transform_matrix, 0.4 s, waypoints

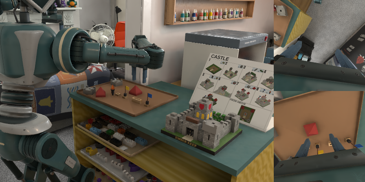R 477 -323 901, -1 0 -100, -34 -94 1, 63. L 478 233 1102, 0 0 -100, 0 100 0, 110. Base. Camera -820 -830 1322, 88 35 -33, 38 -93 2
right matrix: 0.941 -0.338 -0.008 0.477 -0.338 -0.941 -0.003 -0.323 -0.006 0.005 -1.000 0.901; gripper: 0.063
left matrix: -1.000 -0.001 0.000 0.478 -0.001 1.000 0.000 0.233 0.000 0.000 -1.000 1.102; gripper: 0.110
base: 0.000 0.000 0.000

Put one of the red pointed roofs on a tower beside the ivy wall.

right matrix: 0.941 -0.337 -0.002 0.500 -0.337 -0.941 -0.002 -0.297 -0.001 0.003 -1.000 0.868
